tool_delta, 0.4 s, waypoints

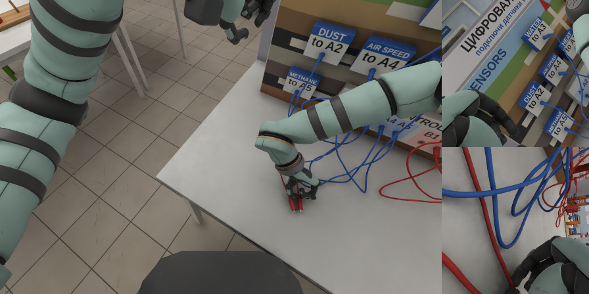R 207 502 147, -5 87 -50, 100 0 -9, 0, tips 14 31 91, 16 46 92, 6 37 62. L 44 149 292, 21 95 23, -73 31 -60, 6, tips 15 -25 90, 15 -53 92, 6 -36 62. Base. Head 0 46. Camera 503, 0 85 53, 100 0 0

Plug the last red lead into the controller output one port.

R499500498500500500500t502512493i502489493m500500495 L500500500500500500501t501500500i500500500m500500500 B500500500 E500500
